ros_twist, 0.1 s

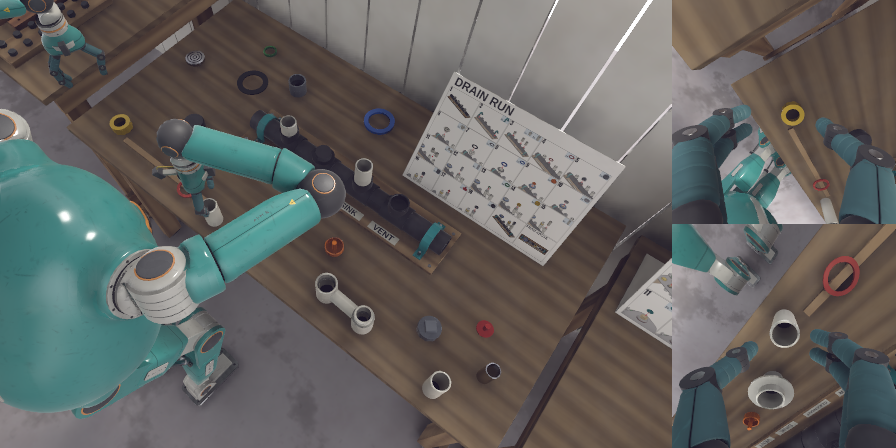R 311 -38 113, 1 0 -100, 71 70 1, 57, tips 0 -38 145, 12 37 146, -12 37 147. L 363 437 163, 0 -1 -100, 87 -50 0, 71, tips 0 45 145, 12 -44 146, -12 -44 147. Base. Camera 54 -629 1101, 36 28 -89, 62 -78 1

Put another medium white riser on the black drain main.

right_twist: {linear: {x: -0.001, y: 0.001, z: -0.019}, angular: {x: 0.00, y: 0.00, z: 0.00}}
right_gripper: {position: 0.056}
right_thumb: {thumb_x: 0.000, thumb_y: 0.009, thumb_z: 0.000}
right_index: {index_x: 0.000, index_y: -0.014, index_z: 0.000}
right_middle: {middle_x: 0.000, middle_y: -0.014, middle_z: 0.000}
left_twist: {linear: {x: 0.000, y: 0.000, z: 0.000}, angular: {x: 0.00, y: 0.00, z: 0.00}}
left_gripper: {position: 0.072}
left_thumb: {thumb_x: 0.000, thumb_y: 0.000, thumb_z: 0.000}
left_index: {index_x: 0.000, index_y: 0.000, index_z: 0.000}
left_middle: {middle_x: 0.000, middle_y: 0.000, middle_z: 0.000}
cmd_vel: {linear: {x: 0.000, y: 0.000}, angular: {z: 0.00}}
